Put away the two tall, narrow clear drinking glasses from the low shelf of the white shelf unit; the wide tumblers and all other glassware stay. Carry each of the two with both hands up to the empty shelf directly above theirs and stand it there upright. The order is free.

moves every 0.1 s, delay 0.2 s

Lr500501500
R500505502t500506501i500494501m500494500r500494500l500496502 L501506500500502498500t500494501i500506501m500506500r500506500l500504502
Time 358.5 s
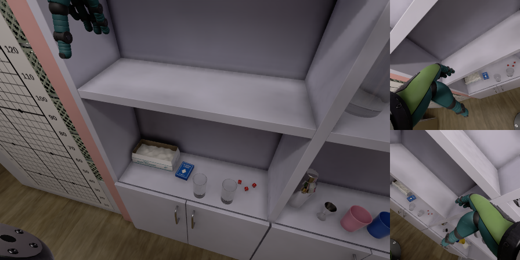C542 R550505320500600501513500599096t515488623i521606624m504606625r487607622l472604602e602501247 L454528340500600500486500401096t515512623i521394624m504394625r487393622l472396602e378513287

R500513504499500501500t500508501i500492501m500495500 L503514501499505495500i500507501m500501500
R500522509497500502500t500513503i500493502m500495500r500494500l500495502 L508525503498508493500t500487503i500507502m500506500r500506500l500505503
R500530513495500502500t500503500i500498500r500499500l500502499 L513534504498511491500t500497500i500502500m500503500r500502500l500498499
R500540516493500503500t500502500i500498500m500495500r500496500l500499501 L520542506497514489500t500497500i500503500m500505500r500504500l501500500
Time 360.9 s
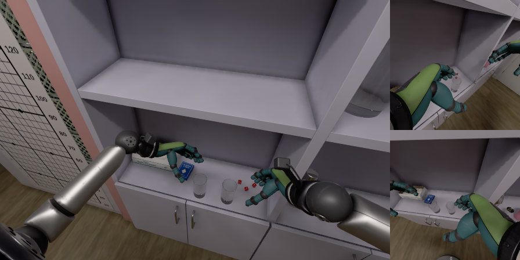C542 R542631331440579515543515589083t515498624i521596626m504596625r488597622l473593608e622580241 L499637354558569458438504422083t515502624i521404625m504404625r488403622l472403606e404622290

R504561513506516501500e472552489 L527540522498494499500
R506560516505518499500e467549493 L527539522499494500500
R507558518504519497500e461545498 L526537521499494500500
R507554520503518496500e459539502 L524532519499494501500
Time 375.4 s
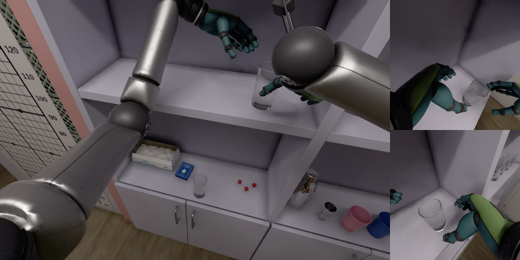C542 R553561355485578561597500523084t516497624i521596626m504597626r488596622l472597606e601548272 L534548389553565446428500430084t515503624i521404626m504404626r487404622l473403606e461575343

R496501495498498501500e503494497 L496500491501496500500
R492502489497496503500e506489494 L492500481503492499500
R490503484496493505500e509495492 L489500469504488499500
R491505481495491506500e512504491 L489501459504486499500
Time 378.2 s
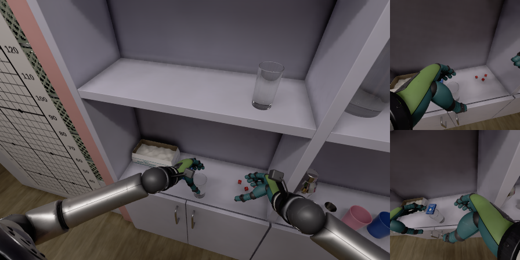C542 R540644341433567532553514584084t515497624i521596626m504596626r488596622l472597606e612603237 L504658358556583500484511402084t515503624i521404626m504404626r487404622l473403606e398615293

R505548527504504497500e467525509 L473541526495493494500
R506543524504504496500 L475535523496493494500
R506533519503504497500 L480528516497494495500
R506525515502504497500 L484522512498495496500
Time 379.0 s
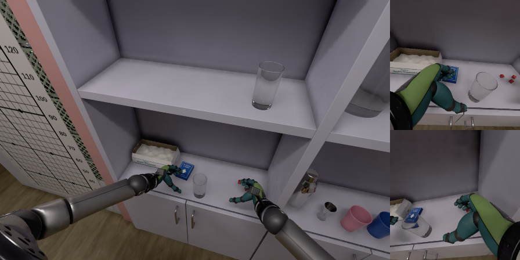C542 R544678359440567543559501581084t515497624i521596626m504596626r488596622l472597606e589619243 L484688377568573501502500400084t515503624i521404626m504404626r487404622l473403606e400615296

hold
R500500500
L502501499t500497500i500502500m500502500r500503500l500502501
L511504496t500495501m500501500
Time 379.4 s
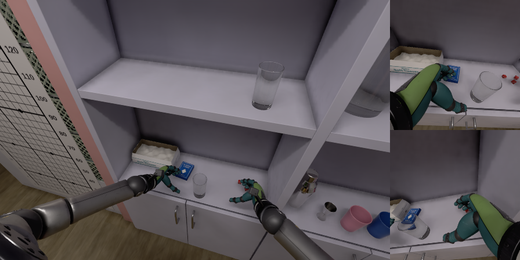C542 R544680360441568544560500580084t515497624i521596626m504596626r488596622l472597606e588619244 L483689377569573501502500400084t515503624i521404626m504404626r487404622l473403606e400615296

L523508493t500486501i499506501m500503500r500502500
L534515494t500497500i499500500m500501500
L540522497t500491500i500504500m500503500
L536521500500501500500t500507499i500498499m500501500
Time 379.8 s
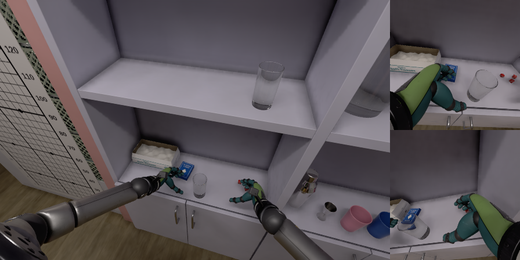C542 R544680360441568544560500580084t515497624i521596626m504596626r488596622l472597606e588619244 L490692375569573501502500400072t515494625i521408626m504406626r487406622l473405607e407622294

L529516500
L520512500m500499500
L514509500
L507504501500500500500
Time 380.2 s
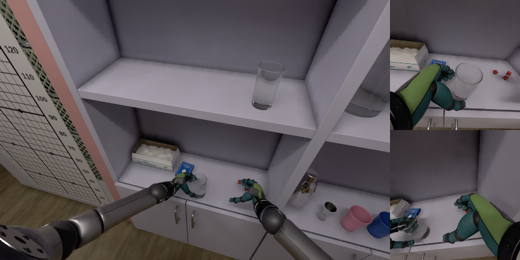C542 R544680360441568544560500580084t515497624i521596626m504596626r488596622l472597606e588619244 L505700375569572501501500400076t515498624i521407625m504407626r487406622l473405607e420628294

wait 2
Rt500499500i500501500m500501500r500501500l500501500 Lt500497500i500503500m500502500r500503500l500502501
Lt500494500i500506500m500505500r500505500l500504502
Rr500501500 Lr500505500l500504502
Lt500495500i500506500m500505500r500505500l500504501
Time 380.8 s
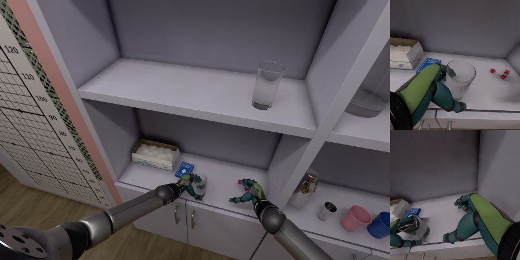C542 R544680360441568544560500580085t515497624i521597626m504597626r488597622l472598606e588619244 L507701375569572501501500400076t515498624i521408625m504407626r487408622l473406607e422629295

Lt500495500i500506500m500505500r500505500l500506501
Lt500495500i500506500m500505500r500505500l500504500
Lt500495500i500505500m500505500r500505500l499500499
Lt500495500i501500500m500505500r500505500
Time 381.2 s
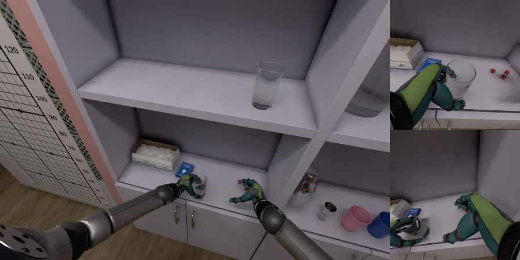C542 R544680360441568544560500580086t515496624i521597626m504597626r488597622l473596606e588619244 L507701375569572501501500400063t515493624i521415625m504413626r488413622l473414610e422629295

Lt500496500i500499500m500505500r500505500l499497498
Lt500501500m500506500r500505500l499497498
Lt501487499i500508500m500504499r500504500l499502498
Lt502472495i500516498m500507498l499504498
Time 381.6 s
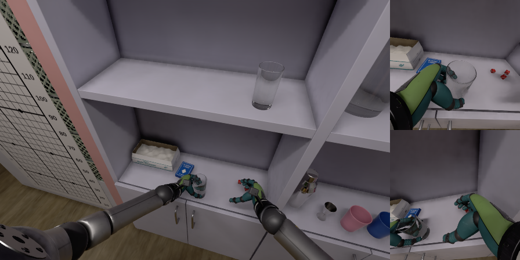C542 R544680360441568544560500580086t515496624i521597626m504597626r488597622l473596606e588619244 L507701375569572501501500400055t515488624i521417625m504419626r488420622l473418611e422629295

L501501499t503459489i500521496m500509497
L504501499500501500500t503462490i499520497m500511498
L509502498499502500500t503462489i499522496m501514497r500503500l500503500
L518502497499503500500i499523496r500506499
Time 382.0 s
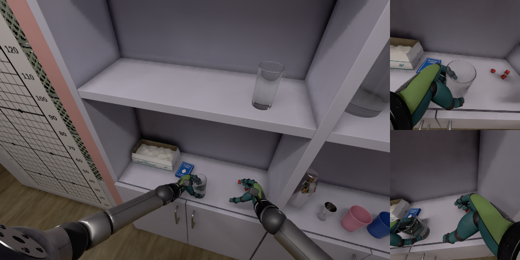C542 R544680360441568544560500580086t515496624i521597626m504597626r488597622l473596606e588619244 L508701375569572501501500400051t515485624i522419625m504419625r488423622l472422609e423629295

R499501501 L527502494500505500500l500502500
R497504505499496500500 L536502491500506500500
R492507509499493500500 L539502491499507500500
R484512515500494500500 L533502492499506500500
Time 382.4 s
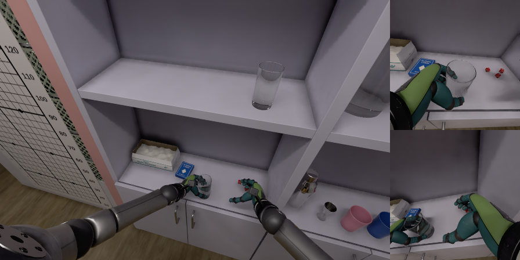C542 R544680360441568544559500581086t515496624i521597626m504597626r488597622l473596606e588618246 L516701373569572497495501400051t516485624i521419625m504419625r487425621l472424609e428629298

R475516518500495500500 L523502494499504500500
R473515517 L513502496
R479512514500499500500 L507502498500501500500
R485509509500499500500 L503502498500501500500
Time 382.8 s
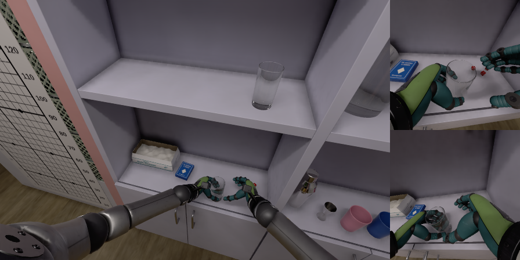C542 R537685366437568538552500585086t515496624i521597626m504597626r488597622l473596606e581617254 L527701370569572492488500401051t516485624i522419625m504419625r487425621l472424609e434629301

R491505506
R496503503 Lt501462488
R498501501
L501502499
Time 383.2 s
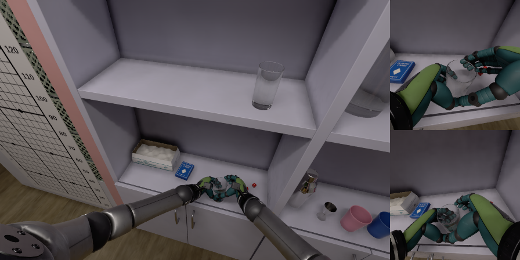C542 R530689370437568537551500586086t515496624i521597626m504597626r488597622l473596606e570616260 L529701370569572492487501401051t516485624i522420625m504419625r487425621l472424609e435629301

hold
Rt500504500i500498500m500498500r500498500l500497501
R496500501t500506500i500496500m500495500r500495500l500495502
R493500501t500506500i500496500l500495502
R494500501t499506500i500496500m500495500r500495500l499494501
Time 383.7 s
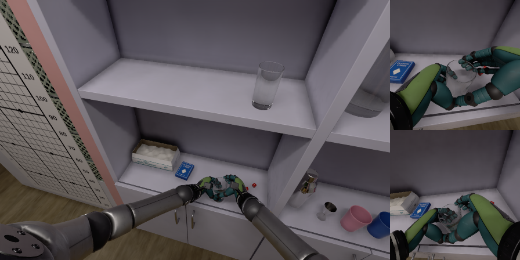C542 R529689371437568537551500586083t516499624i521596626m504596626r488596622l473593608e568617260 L529701370569572492487501401051t516485624i522419625m504419625r487425621l472424609e435629301

Rt500506500i500496500m500495500r500495500l499496500
Rt501506500i500496500m500495500r500495500l500497500
Rt501506501i500496500m500495500r500495500l500501499
Rt501507501i500496500m500495500r500495500l499503498
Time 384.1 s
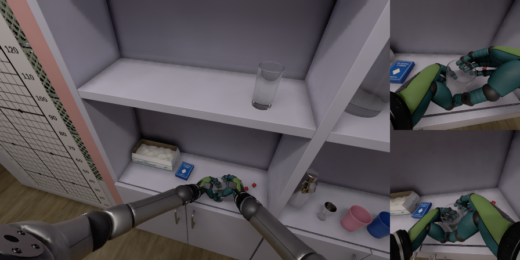C542 R528689371437568537551501586073t514503624i521591626m504591626r488590622l473585610e568617260 L529701370569572491487501401051t516485624i522419625m504419625r487425621l472424609e435629302

Ri500496500m500495500r500495500l499504498
Rt501505500i500496500m500501500r500495500l499508498
Ri500496500m500501500r500495500
Rt500503500i500501500r500495500
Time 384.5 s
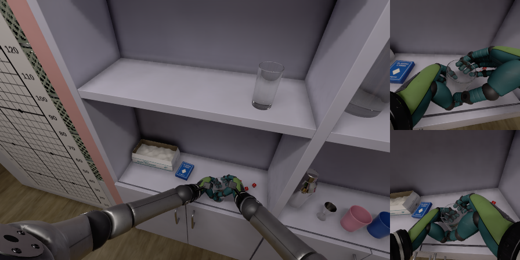C542 R528689371437568537551501586063t515508625i521586625m504586626r488583622l473583611e568616261 L529701370569572491487500401051t516485624i522420625m504419625r487425621l472424609e435629302

Rt500504500r499500500 Lt500462489r501504500
Rt500504500r500501500 L500502499
Rt500504500 L500501499
R500494500t500504500 L500495499
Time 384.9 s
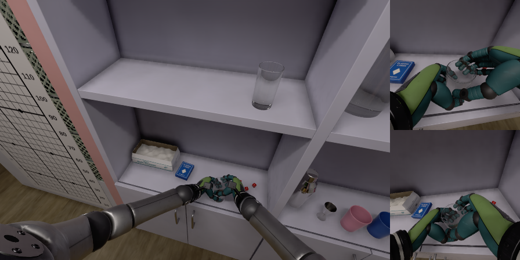C542 R528689371437568537551500586060t515512625i521587625m504587626r487581622l472590609e567617260 L529701370569572492487500401051t515485624i522420625m504419625r487425622l472424609e435629301

R500486499t500499500 L499487499e490497502
R499475498t501514498i500493500m500496499r500498500 L498476498500501500500e482494502
R497466496500501500500t502528494i500485499m500492499r500496500l500499500e529493495 L496466496500502500500
R494457492500502500500t503538489i500479498m500489498r500495499e530493493 L494457493500502500500
